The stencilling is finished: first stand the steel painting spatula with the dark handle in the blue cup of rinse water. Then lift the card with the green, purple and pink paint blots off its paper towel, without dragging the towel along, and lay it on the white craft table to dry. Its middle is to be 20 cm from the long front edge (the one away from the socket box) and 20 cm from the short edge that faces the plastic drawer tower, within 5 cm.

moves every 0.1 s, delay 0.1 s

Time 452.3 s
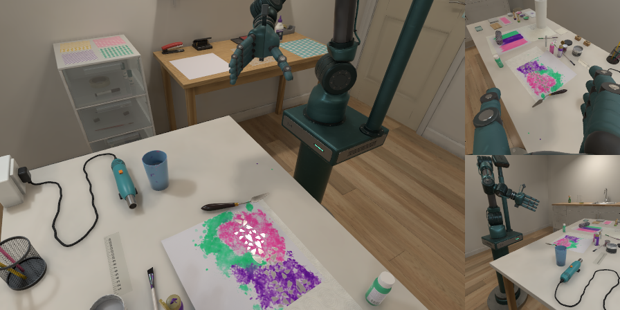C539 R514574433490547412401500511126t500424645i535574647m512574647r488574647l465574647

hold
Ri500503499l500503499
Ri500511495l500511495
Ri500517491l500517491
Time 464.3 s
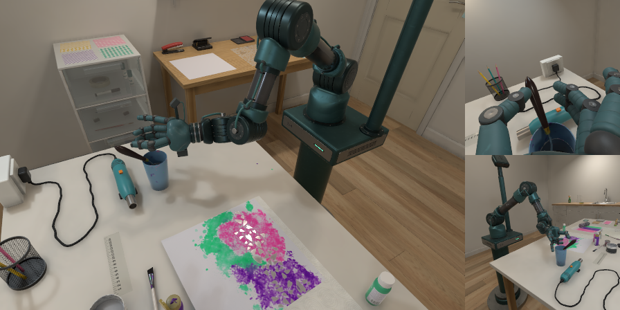C539 R430617416402505483484519597039t500470644i535592637m512527646r488529647l465593637

Ri500509494l500509493
Ri500507494
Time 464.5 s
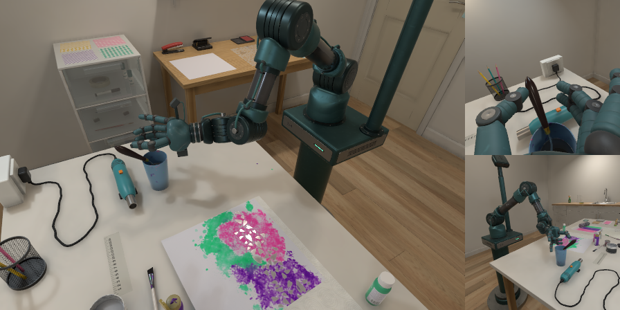C539 R430617416402505483484519597043t500468644i535598633m512530646r488530647l465600632

hold
hold
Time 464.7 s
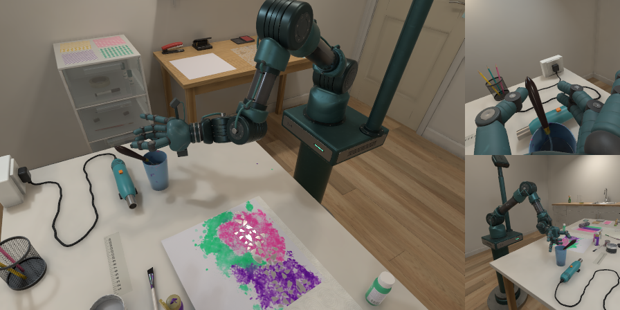C539 R430617416402505483484519597044t500468644i535601630m512530646r488530647l465601630

R509496501l500501499
R519492503
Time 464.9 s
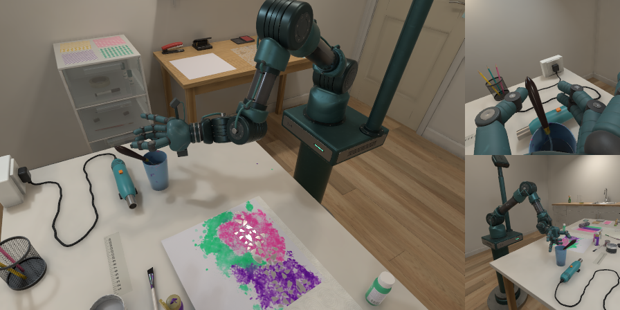C539 R431617416402505483484519597044t500468644i535602629m512530646r488530647l465602630

R531487503
R537485502502499499500
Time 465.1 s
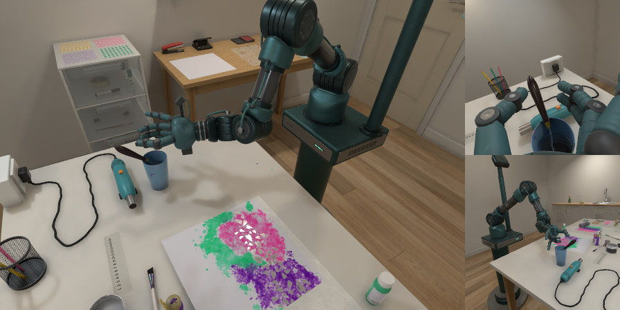C539 R435615416402505483484519597044t500468644i535602629m512530646r488530647l465602629

R538484492511497497500
R532486482521495494500t500502500m500499500r500498500
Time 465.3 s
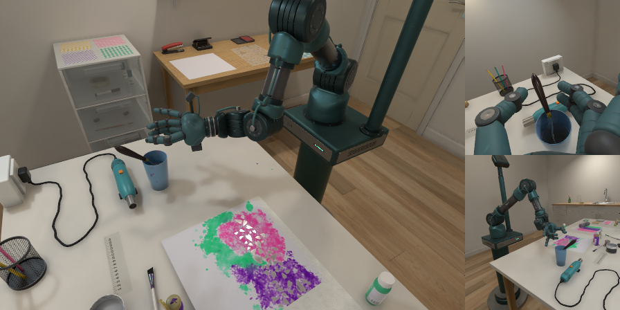C539 R444612416402507482483515597045t500468644i535602629m512531646r488530647l465602629

R524490473527493493500t500505500m500496500r500494500
R517493470529492492500
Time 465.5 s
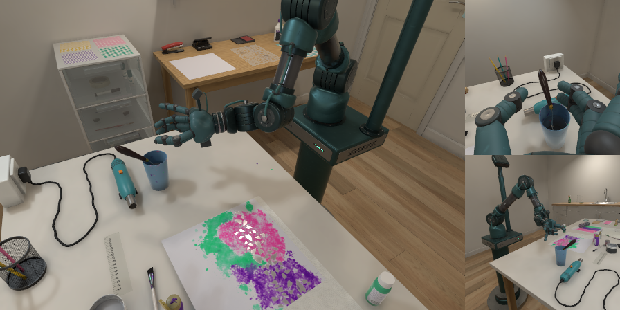C539 R449610411403515479479498598042t500469644i535602629m512530646r488529647l465602629

R514495467530492491500t500505500m500496500
R514495463533491490500t500502499m500499500r500498499
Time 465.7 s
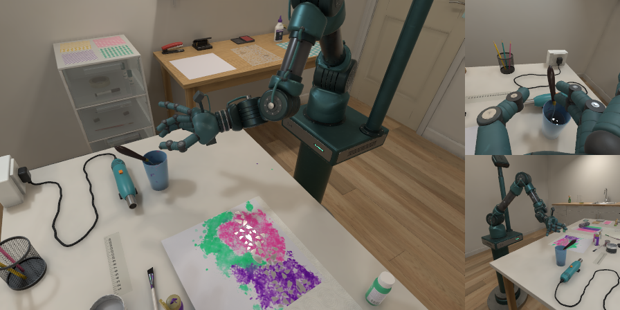C539 R452609404405524479473479594036t500471644i535602629m512527646r488525647l465602629

R515497460535490490500t500501500r500499500
R515499459535485492500t500501500r500499500
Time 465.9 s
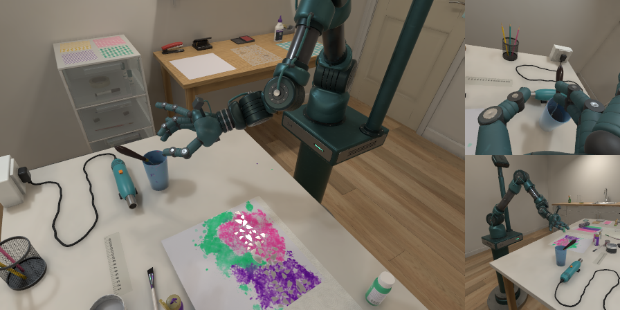C539 R455608396409535480466460585035t500472644i535602629m512526646r488524646l465602629

R514503460534479495500t500506499i500499501m500496499r500495499l500498502
R514505462532471498500t500512497i500496503m500491498r500491498l500494505
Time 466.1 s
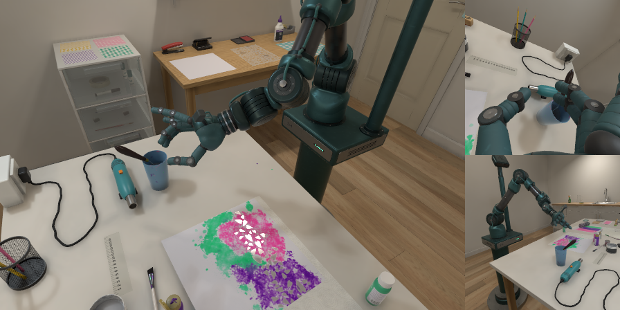C539 R458609389413544478454443568033t500473644i535602629m512526646r488523646l465602629

R513507464529466500500t500500501i500501500m500499500r500501500l500501500
R512508466527464501500t500497501m500501501
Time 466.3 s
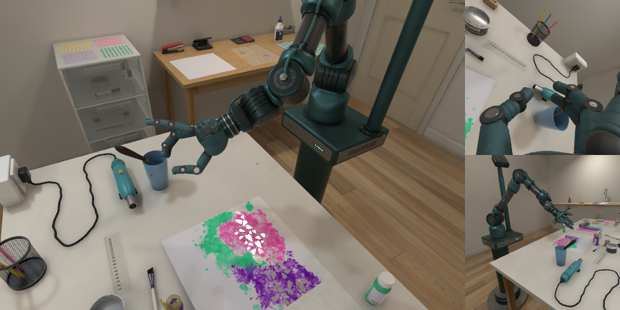C539 R461610381419550469441432544024t500478643i535601630m512521645r488519645l465599632

R512510466526463502500
R511512466526463501500
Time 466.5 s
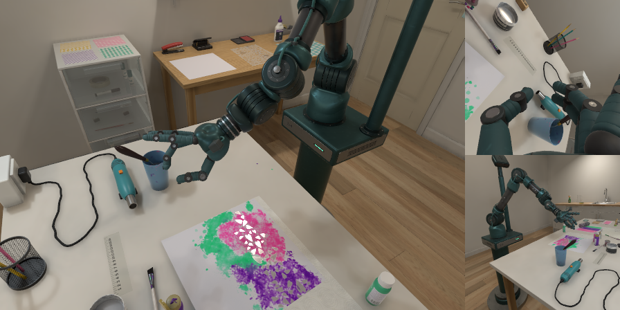C539 R464612374427555459435425515030t500475644i535603629m512524646r488523646l465602630

R511513466526463501500
R510515468524463505500t500499500
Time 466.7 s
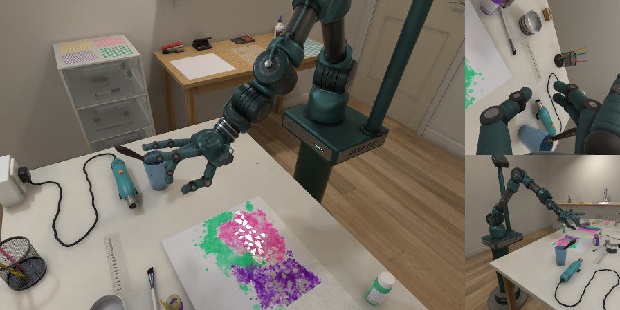C539 R467615367438563453436425485032t500474644i535602629m512524646r488524646l465602629

R510516471519462509500
R508517474513462515500
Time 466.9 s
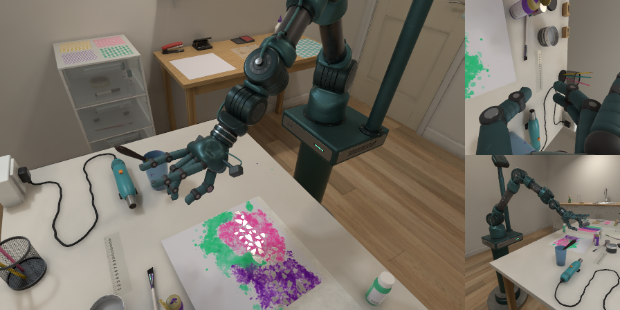C539 R469618361447567448447426459032t500474644i535602630m512524646r488524646l465602629

R507518476508461519500
R507519477506461521500
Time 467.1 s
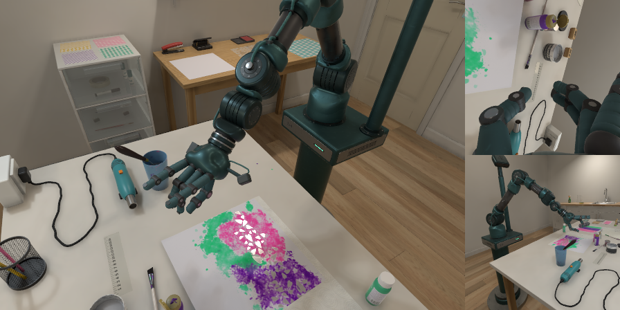C539 R471621355454564439470424443032t500473644i535602630m512524646r488524646l465602629

R506519479505461522500
R506519478504461522500
